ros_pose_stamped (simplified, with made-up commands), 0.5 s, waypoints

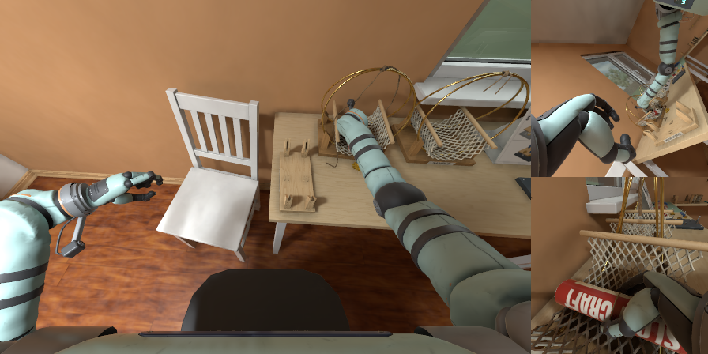R 707 -357 816, 69 6 -72, -13 -97 -21, 44, tips 12 9 105, 18 66 105, 4 63 105. L 334 235 999, 39 -59 -70, -29 64 -71, 15, tips 14 -20 91, 14 -59 92, 5 -36 62. Base. Head 0 50. Camera 131 1 1358, 54 0 -84, 0 -100 0
right_pose: {position: {x: 0.7066, y: -0.3573, z: 0.8164}, orientation: {x: -0.923, y: 0.100, z: -0.365, w: 0.072}}
right_gripper: {position: 0.0435}
right_thumb: {thumb_x: 0.0116, thumb_y: 0.0087, thumb_z: 0.1045}
right_index: {index_x: 0.0182, index_y: 0.0664, index_z: 0.1055}
right_middle: {middle_x: 0.0039, middle_y: 0.0633, middle_z: 0.1052}
left_pose: {position: {x: 0.3344, y: 0.2353, z: 0.9986}, orientation: {x: -0.217, y: 0.896, z: -0.363, w: 0.132}}
left_gripper: {position: 0.0151}
left_thumb: {thumb_x: 0.0139, thumb_y: -0.0199, thumb_z: 0.0905}
left_index: {index_x: 0.0140, index_y: -0.0589, index_z: 0.0916}
left_middle: {middle_x: 0.0052, middle_y: -0.0364, middle_z: 0.0624}
base: {forward: 0.0000, left: 0.0000, turn_left: 0.000}
head: {pan: 0.000, tilt: 0.873}

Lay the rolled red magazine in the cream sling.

right_pose: {position: {x: 0.7061, y: -0.3573, z: 0.8162}, orientation: {x: -0.923, y: 0.101, z: -0.364, w: 0.072}}
right_gripper: {position: 0.0707}
right_thumb: {thumb_x: 0.0128, thumb_y: -0.0004, thumb_z: 0.1047}
right_index: {index_x: 0.0182, index_y: 0.0775, index_z: 0.1055}
right_middle: {middle_x: 0.0029, middle_y: 0.0877, middle_z: 0.1041}
left_pose: {position: {x: 0.3341, y: 0.2357, z: 0.9987}, orientation: {x: -0.217, y: 0.896, z: -0.363, w: 0.132}}
left_gripper: {position: 0.0150}
left_thumb: {thumb_x: 0.0141, thumb_y: -0.0196, thumb_z: 0.0899}
left_index: {index_x: 0.0138, index_y: -0.0588, index_z: 0.0917}
left_middle: {middle_x: 0.0053, middle_y: -0.0364, middle_z: 0.0625}
base: {forward: -0.0001, left: 0.0000, turn_left: 0.000}
